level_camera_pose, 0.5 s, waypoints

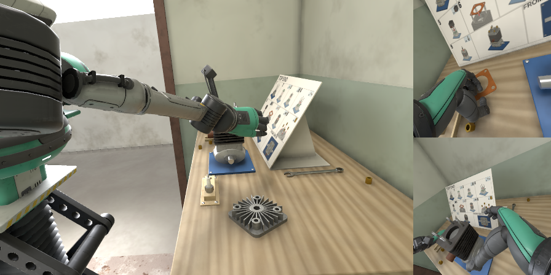R 72 176 657, -13 47 88, 99 0 14, 96, tips 15 -22 118, 21 115 119, 4 115 120, -12 116 117, -28 113 96. L 53 352 977, 8 99 -7, -90 4 -43, 7, tips 17 -30 105, 18 -62 108, 6 -43 74, -10 -40 66, -21 -39 60. Base. Camera 347, -3 30 95, 100 9 0
R518544414487547588599500514096t500500500i500500500m500500500r500500500l500500500 L513588494508599493410504457007t500500500i500500500m500500500r500500500l500500500 B500500500

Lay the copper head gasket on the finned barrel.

R518544415487547588599500514096m500500501 L514590494508599493410504457000t501496499i501508498m500500499
